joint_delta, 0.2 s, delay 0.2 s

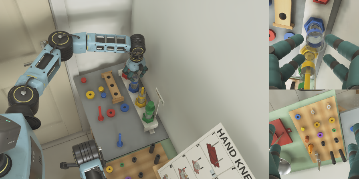R joints 92 13 -82 119 96 -97 17, 284 29 282, 0 0 -100, 0 100 0, 112, tips 19 -66 131, 19 66 131, -19 66 131, -19 -66 131. L joints 76 73 -82 74 -93 84 29, 483 513 173, 1 0 -100, 88 47 1, 30, tips 19 23 131, 19 -23 131, -19 -23 131, -19 24 131. Torso joints 742. Base. Camera 359 -248 1308, 9 51 -85, 100 -8 5

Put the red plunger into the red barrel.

Ri500500500m500500500 L541599537701514585734499i500500500m500500500r500500500 B500500500
